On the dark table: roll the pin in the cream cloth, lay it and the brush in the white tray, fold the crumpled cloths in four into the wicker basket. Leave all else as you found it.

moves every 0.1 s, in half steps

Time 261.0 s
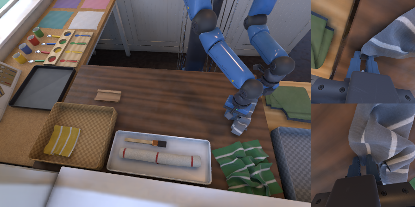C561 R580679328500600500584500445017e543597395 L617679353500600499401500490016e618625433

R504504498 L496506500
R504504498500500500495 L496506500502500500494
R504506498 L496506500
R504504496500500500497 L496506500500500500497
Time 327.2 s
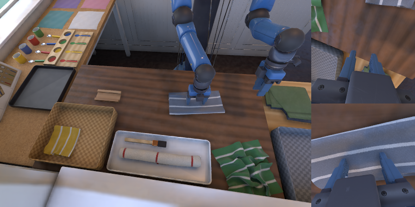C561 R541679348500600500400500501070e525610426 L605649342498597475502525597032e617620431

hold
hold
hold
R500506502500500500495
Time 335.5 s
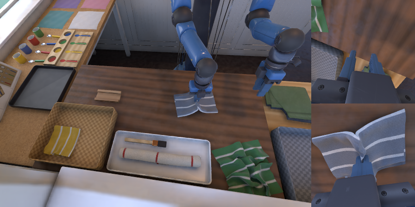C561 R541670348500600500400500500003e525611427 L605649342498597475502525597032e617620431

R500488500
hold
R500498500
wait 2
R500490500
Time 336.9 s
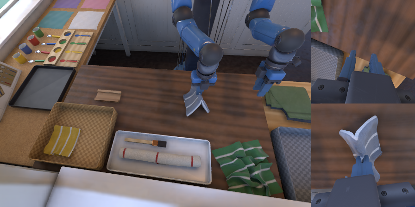C561 R541653348500600500400500500003e525610425 L605649342498597475502525597032e617620431

R494466498494488502500
R490470497492482503500
R488470495488480503500
R488472497486478503500
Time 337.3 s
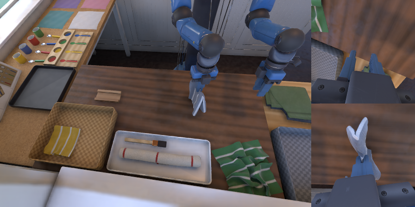C561 R539646347499600493401498488003e524611427 L605649342498597475502525597032e617620431

R488472497488478505500
R486478497490476505500
R484484497492476507500
R482490497495476508500
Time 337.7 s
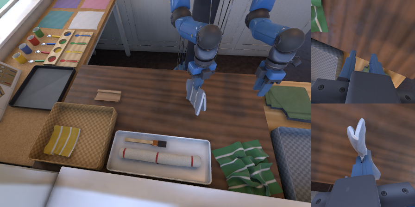C561 R536641347498599485405493471003e524612429 L605649342498597475502525597032e617620431

R480492499497476508500
R480492501496476506500
R480492501495476508500
R482492499495474508500
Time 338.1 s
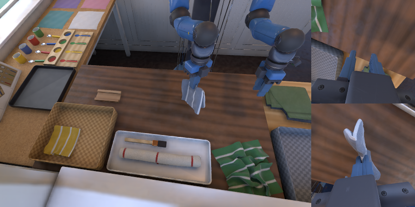C561 R532640347495598481412486454003e522613430 L605649342498597475502525597032e617620431

R482490499497474508500
R482490499497476508500
R480492499495476508500
R480492499494476506500
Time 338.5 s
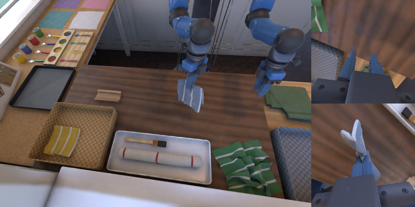C561 R528638346493597476423480439003e521614432 L605649342497597475502525597032e617620431

R482492499496476506500
R482490499497476508500
R480490499495476508500
R482492499495474508500
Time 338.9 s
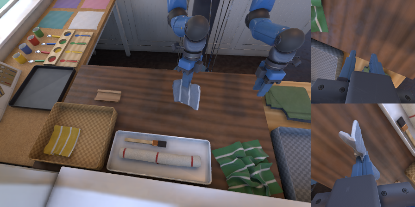C561 R524636346493596472437474427003e519615434 L605649342498597475502525597032e617620431

R482492501497474508500
R482490501497476508500
R482490499495476508500
R482492499495476508500
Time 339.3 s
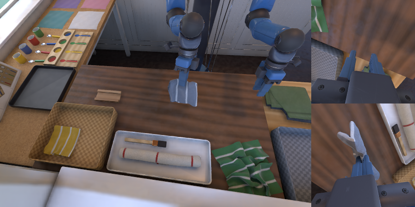C561 R520634346493594467454468417003e518616435 L605649342498597475502525597032e617620431

R482492499494476506500
R482490499496476506500
R482490499497476508500
R482490499495476508500
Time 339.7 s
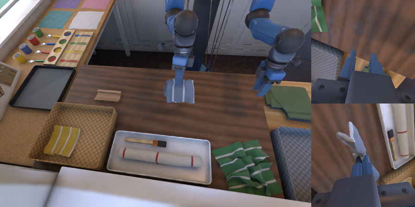C561 R516632346494593463472463411003e516617437 L605649342498597475502525597032e617620431

R484492501495476508500
R486494501496480506500
R490494501498486504500
hold
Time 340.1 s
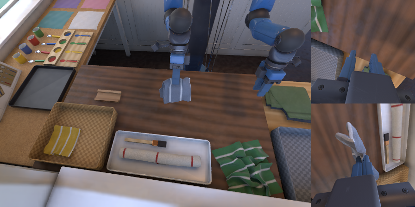C561 R513631346495591460487459410003e515618438 L605649342498597475502525597032e617620431

R498500500500498500500
R500500500
hold
hold
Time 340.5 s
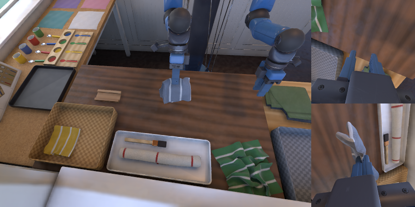C561 R512631346496591460488459409003e515618438 L605649342498597475502525597032e617620431

hold
hold
hold
hold
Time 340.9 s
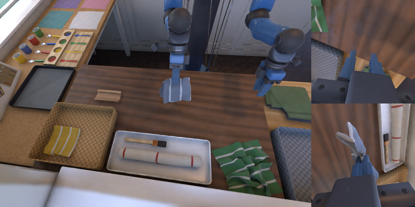C561 R512631346496591460488459409003e515618438 L605649342498597475502525597032e617620431

hold
hold
hold
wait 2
B501496500
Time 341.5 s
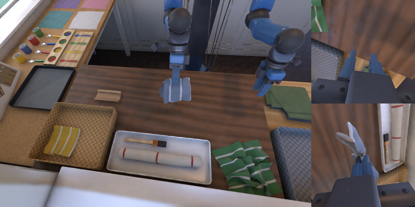C561 R512631346496591460488459409003e515618438 L605649342497597475502525597032e617620431

B506488500
B512476500
B518466500
L490500495500500498500 B523457500
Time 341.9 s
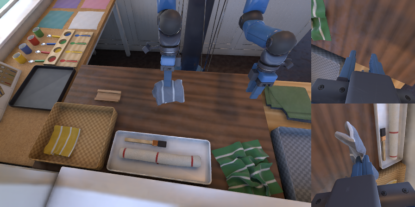C561 R501630342495591459488459410003e505618435 L594649338497597475502525597032e607620428

L490500497 B527450501
B529446501
B529444501
B529445500
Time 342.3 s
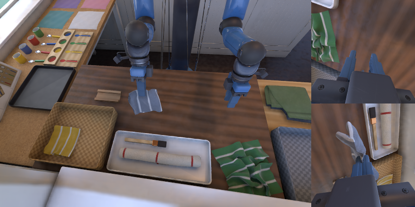C561 R475631331496591460488459409003e480618425 L567649328498597475502525597032e583620419

B528448500
B525453501
B521460501
B517468500
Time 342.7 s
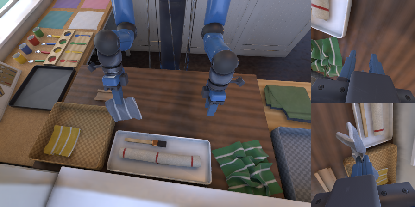C561 R453631323496591460488460409003e458618417 L546649320498597475502525597032e560620410

B512478500
B506489500
hold
hold
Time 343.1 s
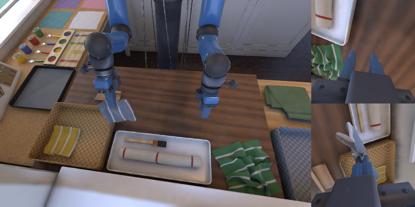C561 R449631322496591460488459409003e451618414 L541649319498597475502525597032e554620408

hold
hold
hold
B500500500
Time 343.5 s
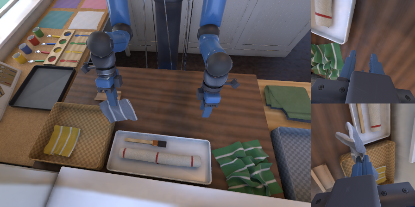C561 R450631322496591460488459409003e452618414 L542649319498597475502525597032e554620408

hold
hold
hold
hold
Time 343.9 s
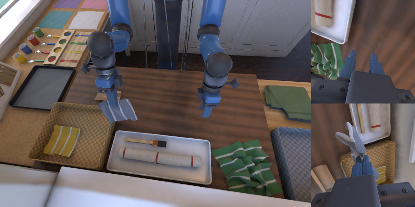C561 R450630322496591459488459409003e452618414 L542649319498597475502525597032e554620408

hold
hold
hold
hold
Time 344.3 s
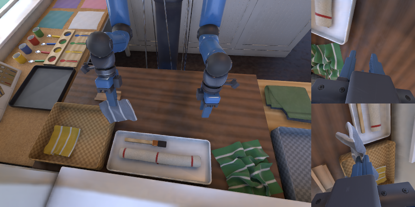C561 R450631322496591460488459409003e452618414 L542649319498597475502525597032e554620408

hold
hold
R490498493
R477498485
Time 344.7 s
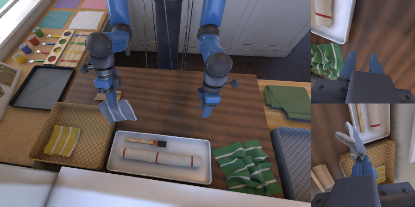C561 R448630321496591460488459409003e451617414 L542649319498597475502525597032e554620408

R464500476498500500500
R456498469
R452498469498500500500
R452498467
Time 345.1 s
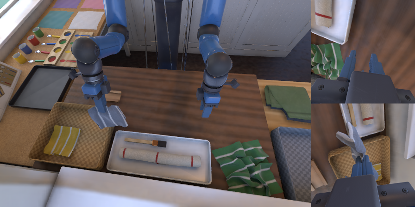C561 R439630314496591459488458410003e448615409 L542649319498597475502525597032e554620408

R452498467498500500500
R452498469
R452498469496500502500
R454498467
